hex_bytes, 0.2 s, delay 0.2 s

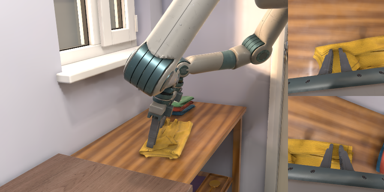R 46 486 1291, -32 94 11, 30 0 95, 20. L 2 485 1095, -25 96 8, 30 0 96, 19. Base. Camera 1285, -1 27 96, 100 5 0

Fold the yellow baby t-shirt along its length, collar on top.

82B81C8117F37FB819D8084581980A7F87FE813D90800800800
